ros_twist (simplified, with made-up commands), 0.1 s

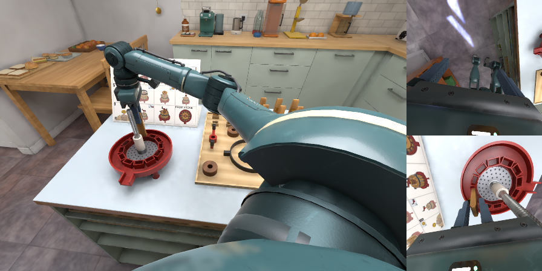R 583 -299 158, 0 1 -100, -74 67 0, 22. L 413 225 341, 0 0 -100, 0 -100 0, 110. Base. Head -50 41. Camera 84 -64 512, 49 -58 -66, -76 -65 0

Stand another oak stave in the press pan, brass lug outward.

right_twist: {linear: {x: 0.000, y: 0.000, z: 0.034}, angular: {x: 0.00, y: 0.00, z: 0.00}}
right_gripper: {position: 0.022}
left_twist: {linear: {x: 0.000, y: 0.000, z: 0.000}, angular: {x: 0.00, y: 0.00, z: 0.00}}
left_gripper: {position: 0.110}
cmd_vel: {linear: {x: 0.000, y: 0.000}, angular: {z: 0.00}}
head: {pan: 0.00, tilt: 0.00}
